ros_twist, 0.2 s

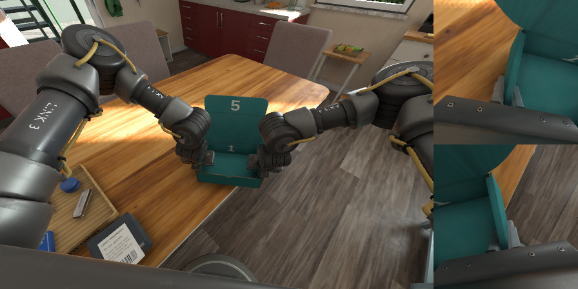R 496 -113 799, 39 0 -92, 0 -100 0, 9. L 498 113 799, 40 0 -92, -1 -100 0, 9. Base. Camera 128 9 1342, 66 8 -75, 11 -99 0

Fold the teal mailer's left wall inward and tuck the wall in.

right_twist: {linear: {x: 0.000, y: 0.000, z: 0.000}, angular: {x: 0.00, y: 0.00, z: 0.00}}
right_gripper: {position: 0.000}
left_twist: {linear: {x: 0.000, y: 0.000, z: 0.000}, angular: {x: 0.00, y: 0.00, z: 0.00}}
left_gripper: {position: 0.000}
cmd_vel: {linear: {x: 0.000, y: 0.000}, angular: {z: -0.56}}
